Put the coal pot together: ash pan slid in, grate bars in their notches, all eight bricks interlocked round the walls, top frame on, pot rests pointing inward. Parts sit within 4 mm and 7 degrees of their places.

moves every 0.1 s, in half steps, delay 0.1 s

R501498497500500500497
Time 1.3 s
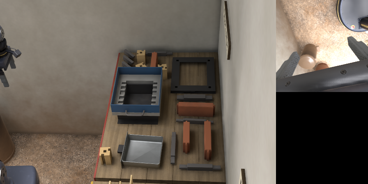C544 R332804594500600499496499400110e333732510

R511498494
R526498490500496500491
R554498480500494500500
R587496470500490500490
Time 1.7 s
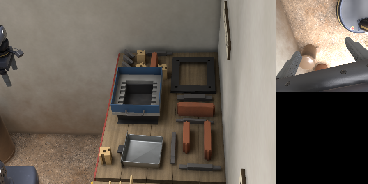C544 R336803593500600499498499400099e334731510

R610494462500488500500
R617496459500486500489
R621496460500486500500
R621494460502486499489
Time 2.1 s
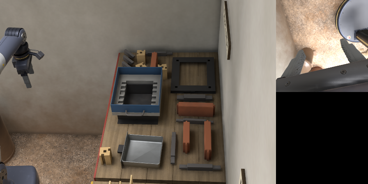C544 R360803585499600499507500400079e341729504

R621496458499486498500
R619496458499486498490
R621496460499486498500
R623494459499486498500
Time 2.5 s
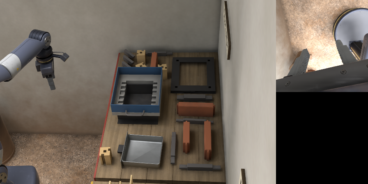C544 R386802576499600500517500402061e348729501

R621494460500486500500
R620494460500486500500
R621496458499486498500
R621496458501486497500
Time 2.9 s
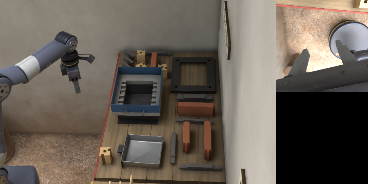C544 R413801567499600500528500404061e358732502

R621496460501486497500
R620494460499486498500
R618494461499486498500
R619496458500486500500
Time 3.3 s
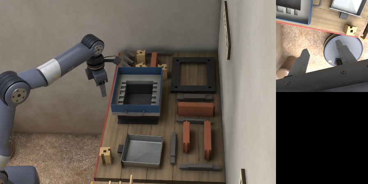C544 R439800559500600500538500408061e372738504

R617496459500486500500
R612496463499488498500
R591496469499490498500
R560496478499492498500
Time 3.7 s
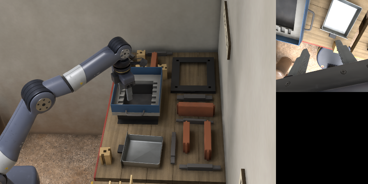C544 R464800550499600500547500412061e390752507

R530496489
hold
hold
hold
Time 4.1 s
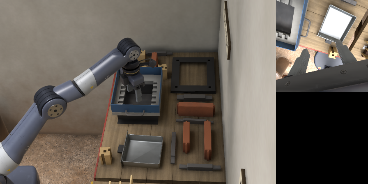C544 R470799548500600500549500413061e398761508

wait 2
R497496497
hold
R497496497
R497498497
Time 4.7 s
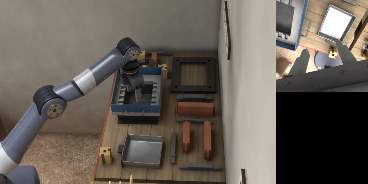C544 R470799548500600500549500413061e398760508

hold
R497500497500500500495
R492510490502504499500
R487524481501510497482
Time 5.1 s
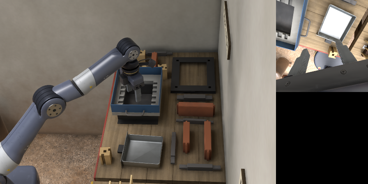C544 R470799548500600500549500413061e398760508

R477542468500518496500
R470562458500524494481
R464576449499528492500
R460586442501532491487
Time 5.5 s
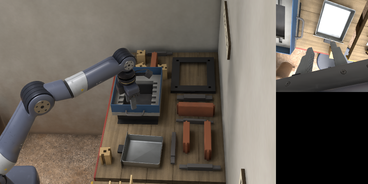C544 R466809542503600500538499408034e389748502

R457588441501532491500
R456590439501532491500
R456590439501532491500
R457588441504534492500
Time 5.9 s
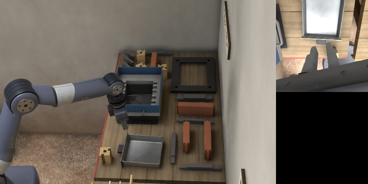C544 R457828530510600499515497401021e380739495

R460584444504532492500
R464576449504528492500
R473556461502520493500
R483534476500512496500
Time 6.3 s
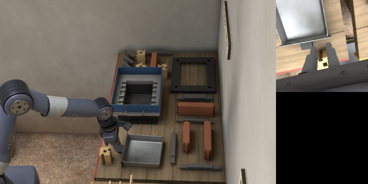C544 R449847518515599498491500400021e378737491

R491516488
R496506495500502500500
hold
hold
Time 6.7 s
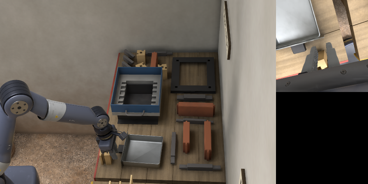C544 R446852515517598497485500401021e378737491

R512504498501500504500
R528510494502500510500
R550518490502502518500
R562526490504502522500
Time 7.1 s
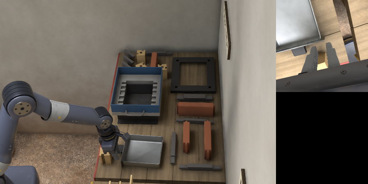C544 R449853515513599498485500401021e382739491

R554534491504502518500
R534538494502500510500
R516538496501500504500
R504538499
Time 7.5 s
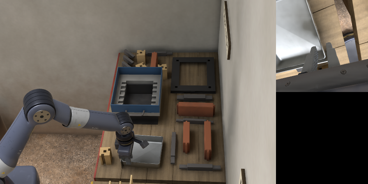C544 R460860513500600500484500401021e396750492

R499532498
R497526499
R497514499500500500500
hold
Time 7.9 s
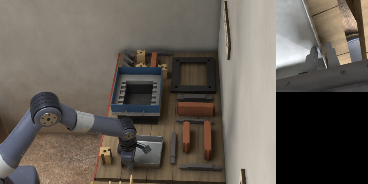C544 R461868513500600500484500401021e399754493

hold
R499498498500500500479
hold
hold
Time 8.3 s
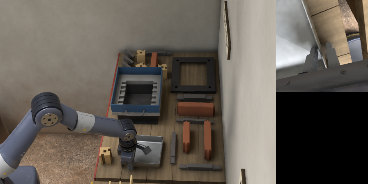C544 R461868513500600500484500401019e400754493

hold
hold
hold
hold
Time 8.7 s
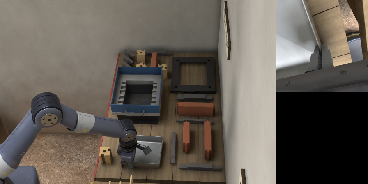C544 R461868513500600502484501401004e400754493

hold
R497484499
R497464499
R496438501
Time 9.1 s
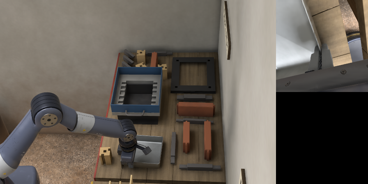C544 R461867513500600502484502401003e399753492

R499416509
R497400514
R494398519
R493402522504498499500
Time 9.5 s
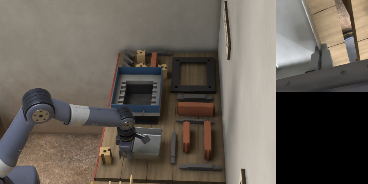C544 R461851515499600499484499401003e393747492

R492404524
R490412538
R487424556502498499500
R481448575502496499500
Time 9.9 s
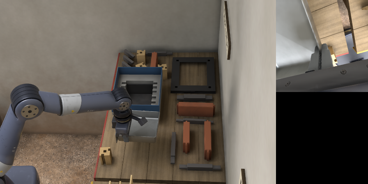C544 R459831521500600500485500401003e385742492

R479470587504496499500
R477486594506496500500
R477494594506496500500
R476498592504496499500
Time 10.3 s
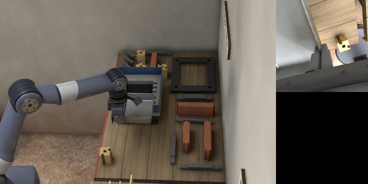C544 R455824539499600502487502401003e383742499

R475498594504496499500
R475498594504496500500
R477498594506496500500
R476498592506494498500
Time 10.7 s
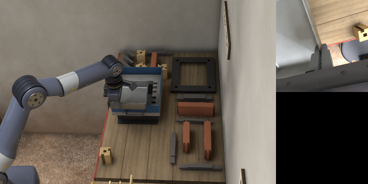C544 R450824561499600503490503401003e384748509

R477496594
R477498594504496500500
R478498596506496500500
R477496594506496498500
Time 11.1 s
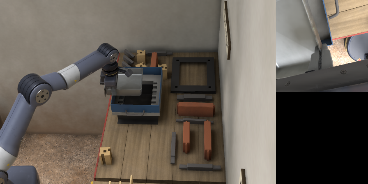C544 R446824581499600505494505400003e385756520

R477496587504496499500
R483498568504496499500
R489498545
R494494519
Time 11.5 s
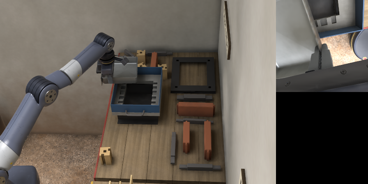C544 R441825600499600506497506400003e386769532

R498496505
hold
hold
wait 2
R502494499
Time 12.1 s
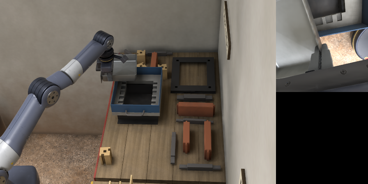C544 R441825603500600507497507400003e386773534

hold
R499496498504500500500
hold
R499494498502500499500
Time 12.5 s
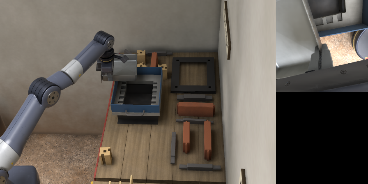C544 R441825603499600508497508400003e386773534

R496496500
R483498494
R465498485
R441498473503500497500
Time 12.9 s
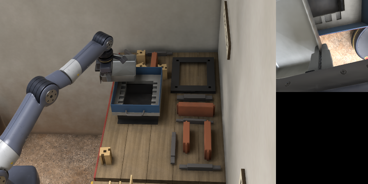C544 R439825602499600508497508400003e385770533

R422502463502500495500
R412502458
R408506457501500497500
R415516461
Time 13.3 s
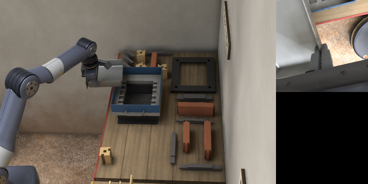C544 R422826594502600508497508400003e373751524

R427530465499500498500
R454556479
R482576492
R499588498
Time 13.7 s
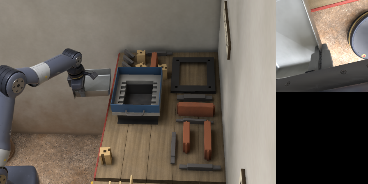C544 R409836589503600507497507400003e365742518

R502586499
R499588498
R499586498
R499568498
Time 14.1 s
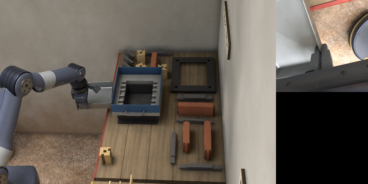C544 R409856589503600507497507400003e368749525

R500546500
R500520500
hold
R499496498
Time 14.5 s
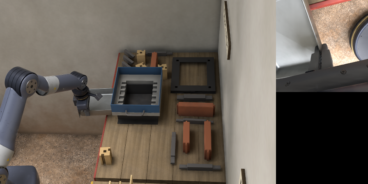C544 R409865589503600507497507400003e371754529

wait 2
R502496499
R506496498
R510496498
R512496498
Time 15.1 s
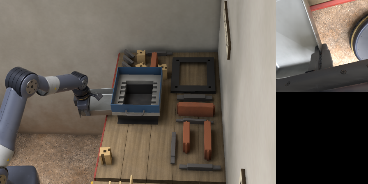C544 R410865589503600507497507400003e371754529

R512498498
R510498498
R510496498
R510494498
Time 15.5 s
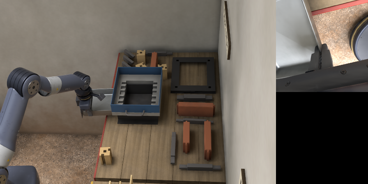C544 R413866588503600507497507400003e373755529

R512496498504500499500
R512496498
R509496497
R509496497
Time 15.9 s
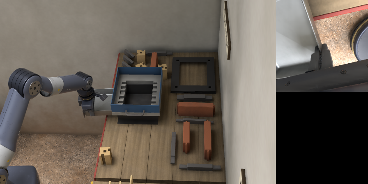C544 R415865588503600508497508400003e374755528

R509496495
R508496493
R508496493502502499500
R509496495
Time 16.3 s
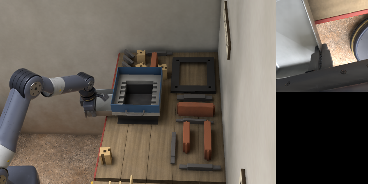C544 R417865587503600508497508400003e375755528

R510496498502504499500
R511498500500506500500
R509498501500506500500
R508496504502506499500
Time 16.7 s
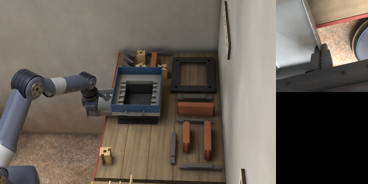C544 R420865587503600507495507400003e376756528

R508496504502506499500
R508496504502504499500
R507496502502504499500
R503496501
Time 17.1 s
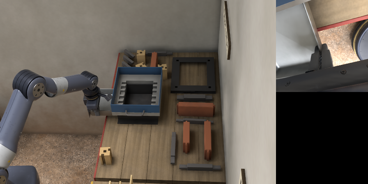C544 R422865588503600507491508401003e377757528

R500496500502500499500
hold
hold
R506498500501500497500
R517500500502502495500
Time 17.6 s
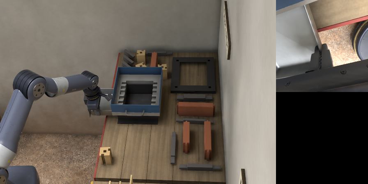C544 R422865588504600507491508401003e377758529

R525502499502502493500
R532502499500502489500
R532500499500502489500
R531500497502500489515
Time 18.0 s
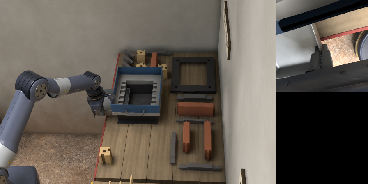C544 R428867588509599506490507401003e379759529

R520502497501500491500
hold
R499500498
R499498498
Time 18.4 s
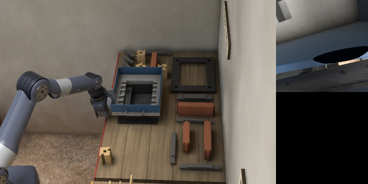C544 R431867588514599507490508401018e380760529

hold
hold
R497488499
R496474500
R493454498
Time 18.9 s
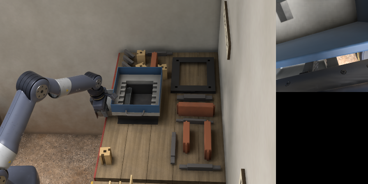C544 R431865588514599507490508401018e379760529

R491438499
R479442512498500501500
R459462532495500504497
R443482547494500507500
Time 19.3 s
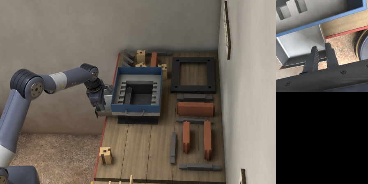C544 R428854590513599506490507401018e376755527

R435494556496500506500
R433502556496500506500
R435506556494500507500
R447520547
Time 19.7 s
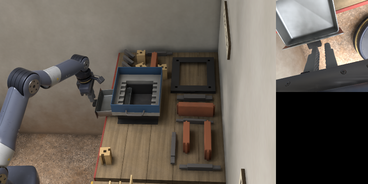C544 R414854602509600501489502401015e371758533

R470540528497500503500
R490554512
R504558505
R515544499
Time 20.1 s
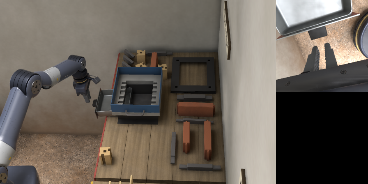C544 R409863608507600499489500401015e369766540

R522522496
R528502496501500497500
R536494493501500491500
R540490494500500489500
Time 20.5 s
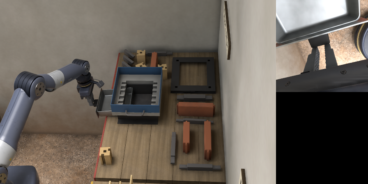C544 R413867608508600499489500401015e372770542

R540486494498500488500
R538486494498500488500
R537486495500500487500
R538490494500500487500
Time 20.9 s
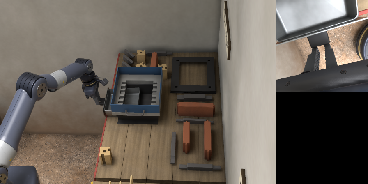C544 R422865607516599498489500401015e374771541

R538494494500500487500
R538496494500500487500
R538498494499500485500
R532500495498500488500
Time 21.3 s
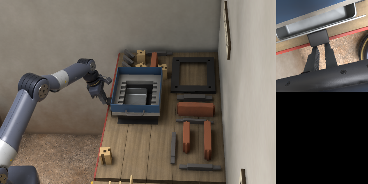C544 R430864606525597497489500401015e375772541

R526500495499500492500
R518498496500500496500
R514498497
R510498498
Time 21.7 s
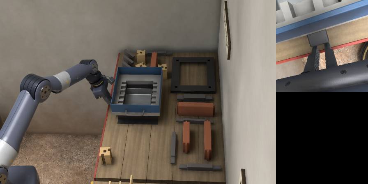C544 R436864605530595497489500401015e377774541

R508498497
hold
hold
R493496498
R479492501500500500506
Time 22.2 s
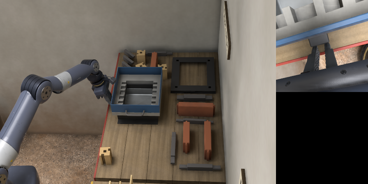C544 R437864605530595497489500401015e377774541

R469466503500500506500
R467430502501500515511
R472400500503500520500
R480390499503500525508
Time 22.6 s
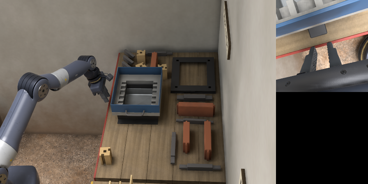C544 R432857606525597497489500401029e375770540

R485386499503500526500
R489394498503500526503
R491412499501500521500
R493442498501500515500
